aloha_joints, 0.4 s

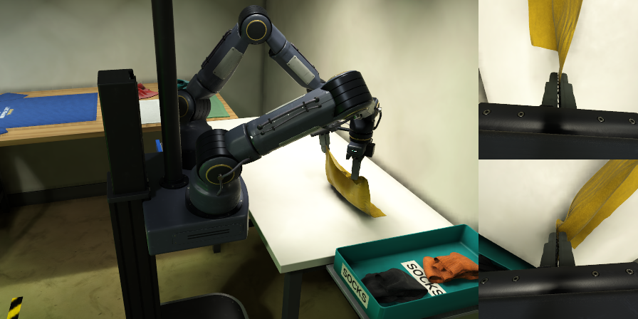R joints 8 55 37 84 -55 68 -87, 532 -91 942, 1 0 -100, 70 71 0, 2. L joints -43 50 -42 97 15 35 -88, 525 104 948, 21 0 -98, -98 0 -21, 2. Torso joints 565. Base. Camera -147 -1109 1568, 25 86 -44, 96 -28 1
[-0.753, 0.873, -0.725, 1.695, 0.255, 0.608, -1.538, 0.02, 0.143, 0.962, 0.647, 1.467, -0.959, 1.179, -1.518, 0.02, 0.565, 0.000, 0.000, 0.000]

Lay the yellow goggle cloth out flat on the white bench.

[-0.774, 0.873, -0.683, 1.904, 0.276, 0.320, -1.537, 0.00, 0.162, 0.959, 0.608, 1.614, -1.009, 1.063, -1.424, 0.00, 0.565, 0.000, 0.000, 0.000]
